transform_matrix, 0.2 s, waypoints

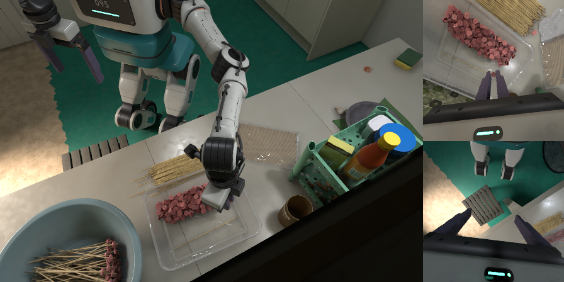R 372 25 218, 0 0 -100, 0 100 0, 128. L 561 547 79, 0 10 -100, -99 15 1, 15. Camera 772 582 757, -48 -18 -86, -32 95 -1
right matrix: -1.000 0.000 0.001 0.372 0.000 1.000 0.000 0.025 -0.001 0.000 -1.000 0.218; gripper: 0.128
left matrix: -0.154 -0.988 0.005 0.561 -0.983 0.153 0.099 0.547 -0.098 0.011 -0.995 0.079; gripper: 0.015

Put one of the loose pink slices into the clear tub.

right matrix: -1.000 0.000 0.000 0.372 0.000 1.000 0.000 0.025 0.000 0.000 -1.000 0.218
left matrix: -0.143 -0.989 0.019 0.571 -0.980 0.145 0.134 0.554 -0.135 0.001 -0.991 0.037; gripper: 0.014
